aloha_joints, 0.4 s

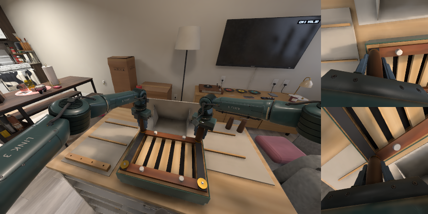R joints 95 34 -108 77 -83 76 -105, 550 -213 146, 0 0 -100, 57 82 0, 36. L joints 91 7 -110 40 -74 78 -1, 624 115 147, 1 0 -100, -52 -85 0, 35. Torso joints 414. Base. Camera 118 1 585, 86 1 -52, 1 -100 0
[1.592, 0.128, -1.916, 0.696, -1.290, 1.363, -0.012, 0.32, 1.651, 0.600, -1.887, 1.339, -1.444, 1.324, -1.827, 0.33, 0.414, 0.000, 0.000, 0.000]

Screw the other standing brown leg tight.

[1.596, 0.122, -1.916, 0.689, -1.288, 1.377, -0.017, 0.00, 1.660, 0.585, -1.928, 1.322, -1.414, 1.301, -0.904, 0.01, 0.411, 0.000, 0.000, 0.000]
